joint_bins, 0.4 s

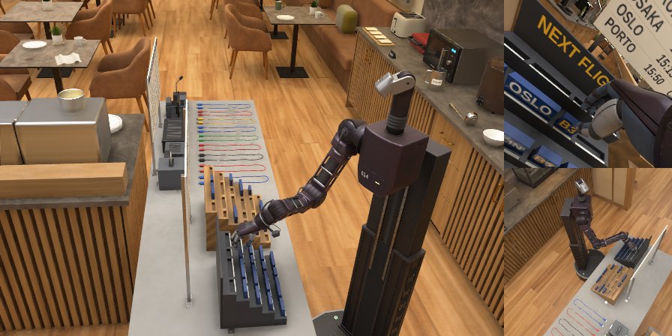R joints 17 11 -16 99 -18 -77 45, 547 -190 198, 17 -9 -98, 86 -47 19, 21, tips 12 23 104, 20 56 106, 5 57 105, -8 34 55, -18 33 50. Torso joints 906. Base. Camera 1283 876 1379, -49 -68 -54, -83 56 4

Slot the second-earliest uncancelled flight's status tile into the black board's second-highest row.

114 152 167 156 163 126 98 63 128 128 128 128 128 128 128 127 128 128 128 128 128 128 128 128 128 128 128
